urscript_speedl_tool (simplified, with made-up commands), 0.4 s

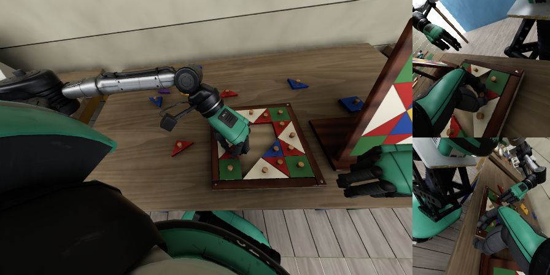R 275 316 51, 0 100 0, -99 0 17, 29, tips 15 25 124, 24 68 125, 6 69 125, -10 41 66, -22 39 60. L 33 362 176, 5 100 -4, -82 6 57, 5, tips 15 -36 124, 24 -54 125, 7 -58 125, -10 -42 58, -22 -41 53. Base. Head 30 48. Camera 402, -9 85 52, 99 11 0

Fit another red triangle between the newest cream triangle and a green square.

right: speedl(in_tool([0.000, 0.000, 0.000, 0.00, 0.00, 0.00]), a=5)
right: rq_move(179)
right: set_thumb([0.000, 0.000, 0.000])
right: set_index([0.000, 0.000, 0.000])
right: set_middle([0.000, 0.000, 0.000])
right: set_ring([0.000, 0.000, 0.000])
right: set_little([0.000, 0.000, 0.000])
left: speedl(in_tool([0.001, -0.002, -0.050, 0.00, 0.00, 0.00]), a=5)
left: rq_move(181)
left: set_thumb([0.000, 0.033, -0.001])
left: set_index([0.000, -0.039, -0.001])
left: set_middle([0.000, -0.032, 0.000])
left: set_ring([0.000, 0.003, 0.011])
left: set_little([-0.001, 0.000, 0.003])
set_base([0.000, 0.000, 0.000])
set_head([0.00, 0.00])
